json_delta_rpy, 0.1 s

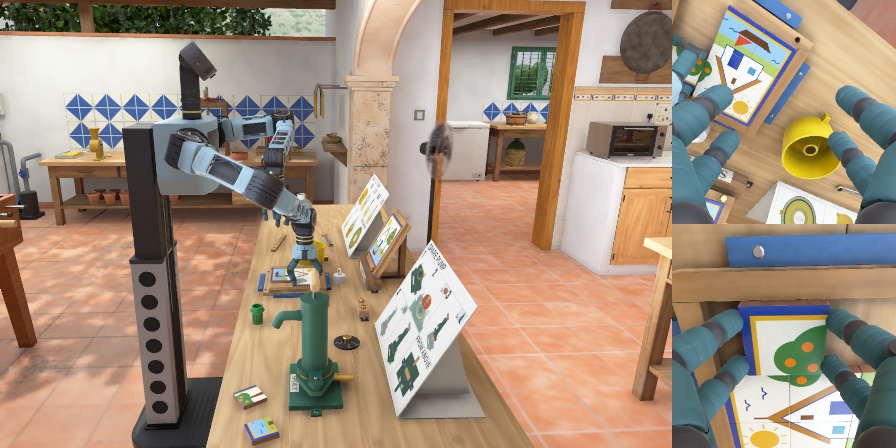R 419 -124 32, 0 -5 -100, -100 1 0, 52, tips 19 -34 131, 19 35 131, -19 35 131, -19 -34 131. L 321 7 211, 0 0 -100, -53 85 0, 66, tips 19 41 131, 19 -41 131, -19 -41 131, -19 41 131. Base. Camera 408 -1709 706, 7 96 -29, 100 -7 1

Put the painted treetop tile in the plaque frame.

{"right": {"position": {"x": -0.2, "y": -0.1, "z": -0.6}, "rotation": {"roll": 0.3, "pitch": 0.1, "yaw": 0.0}, "grip": 0.33}}
